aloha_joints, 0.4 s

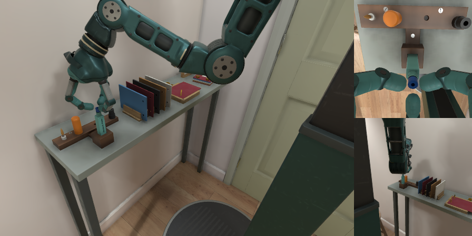R joints -41 10 105 18 -80 154, 363 288 120, -1 -1 -100, -35 -94 1, 19, tips 0 -18 136, 15 9 136, -15 9 136. Torso joints 790. Base. Camera -99 470 412, 56 -61 -55, -70 -71 8
[-0.712, 0.166, 1.837, 0.314, -1.389, 2.685, 0.13, 0.000, -0.018, 0.136, 0.015, 0.009, 0.136, -0.015, 0.009, 0.136, 0.790, 0.000, 0.000, 0.000]

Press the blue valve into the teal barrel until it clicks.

[-0.711, 0.174, 1.871, 0.317, -1.423, 2.698, 0.06, 0.000, -0.012, 0.137, 0.010, 0.006, 0.137, -0.010, 0.006, 0.136, 0.790, 0.000, 0.000, 0.000]
